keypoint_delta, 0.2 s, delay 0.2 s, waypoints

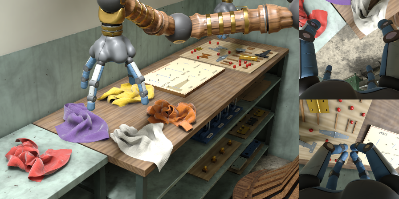R 413 586 2086, -5 100 -8, -89 -8 -44, 16, tips 0 -18 179, 18 0 179, 0 17 178, -18 0 179. L -98 487 1081, 0 100 0, 49 0 87, 195, tips 0 110 179, 110 0 179, 0 -110 179, -110 0 179. Base. Camera 746, 1 43 90, 100 -2 0

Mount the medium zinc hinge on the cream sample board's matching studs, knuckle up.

R562522577499499502506501506i499500500m500500500r501500500 L500500500500500500500499500 B500500501
